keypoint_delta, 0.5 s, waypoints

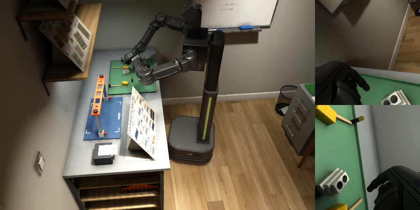R -278 1281 1879, -26 85 45, -87 0 -49, 41, tips 13 3 104, 13 76 105, 6 37 62, -8 33 55, -18 33 50. L -108 1274 1712, 0 100 0, -55 0 -84, 27, tips 12 -12 105, 13 -67 105, 6 -36 62, -8 -34 55, -17 -33 50. Base. Camera 1386, -1 69 72, 100 2 0

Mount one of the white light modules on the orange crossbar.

R500500500t500500500m500500500r500500499l500500500 L513564505495501499508501500t500499500i500501500m500500500r500500500l500500500 B500500500
